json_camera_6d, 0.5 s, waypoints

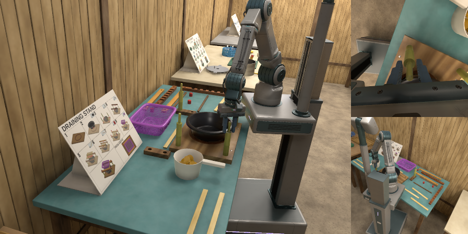R 237 56 1336, -4 90 43, -98 5 -21, 30. Base. Camera 771, 4 -90 -43
{"arm": {"position": [0.237, 0.056, 1.336], "rotation": [0.208, 0.425, -0.881, -0.977, 0.054, -0.205], "gripper": 0.030}, "base": [0.000, 0.000, 0.000]}

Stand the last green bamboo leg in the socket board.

{"arm": {"position": [0.220, -0.025, 1.342], "rotation": [0.209, 0.423, -0.882, -0.977, 0.053, -0.207], "gripper": 0.034}, "base": [0.000, 0.000, 0.000]}
